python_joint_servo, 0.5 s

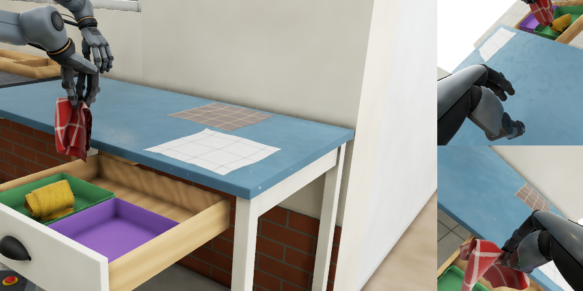R joints 26 70 -60 133 39 -44 25, 433 -108 925, -1 0 -100, 64 77 0, 0, tips 16 35 125, 24 50 125, 6 51 126, -13 48 121. L joints -17 91 -8 122 103 -37 -40, 420 343 934, -1 0 -100, -59 80 1, 50, tips 17 -14 124, 27 -80 124, 6 -80 125, -16 -80 121. Torso joints 742. Base. Camera 611 -1308 1213, 14 94 -32, 99 -14 4
right.servo_j([0.449, 1.216, -1.046, 2.320, 0.684, -0.768, 0.442])
right.gripper.move(0.000)
right.move_thumb(0.016, 0.035, 0.125)
right.move_index(0.024, 0.050, 0.125)
right.move_middle(0.006, 0.051, 0.126)
right.move_ring(-0.013, 0.048, 0.121)
left.servo_j([-0.297, 1.591, -0.146, 2.132, 1.795, -0.648, -0.694])
left.gripper.move(0.050)
left.move_thumb(0.017, -0.014, 0.124)
left.move_index(0.027, -0.080, 0.124)
left.move_middle(0.006, -0.080, 0.125)
left.move_ring(-0.016, -0.080, 0.121)
torso.move(0.742)
base.move(0.000, 0.000, 0.000)

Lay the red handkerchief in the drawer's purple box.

right.servo_j([0.004, 1.212, -0.823, 2.290, 0.146, -0.898, 1.088])
right.move_thumb(0.019, 0.058, 0.116)
right.move_index(0.023, 0.038, 0.120)
right.move_middle(0.006, 0.042, 0.122)
left.servo_j([0.043, 1.370, -0.485, 2.210, 1.309, -0.731, -0.259])
left.move_middle(0.006, -0.080, 0.124)
left.move_ring(-0.016, -0.081, 0.121)
